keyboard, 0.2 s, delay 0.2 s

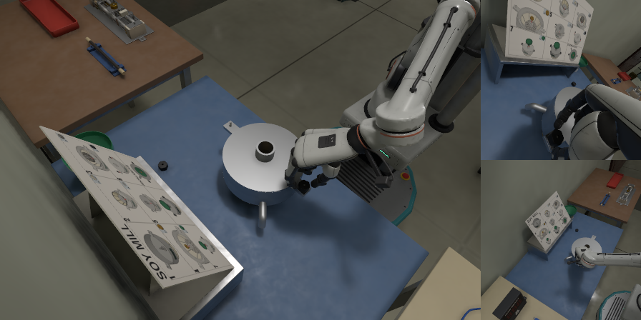R 198 727 424, 0 100 0, -98 0 20, 17, tips 12 40 177, 30 92 178, 10 63 99, -14 58 88, -31 58 79. Base. Camera 888, 3 83 56, 100 -4 0

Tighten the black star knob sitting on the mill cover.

> x17 thumb 9 10 -1 index -7 -10 -3
